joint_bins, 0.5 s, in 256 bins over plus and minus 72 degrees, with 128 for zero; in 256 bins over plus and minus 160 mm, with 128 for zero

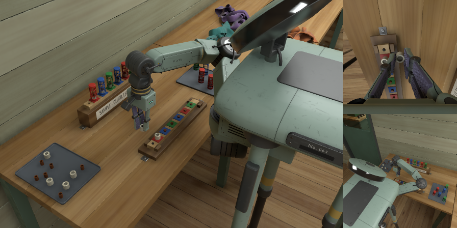R joints 66 104 -64 132 -63 99 -12, 538 25 98, 1 0 -100, 99 -10 1, 18. Torso joints 554. Base. Camera -26 730 882, 41 -65 -63, -84 -54 1

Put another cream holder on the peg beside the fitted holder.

158 127 131 140 132 124 102 26 127 128 128 128
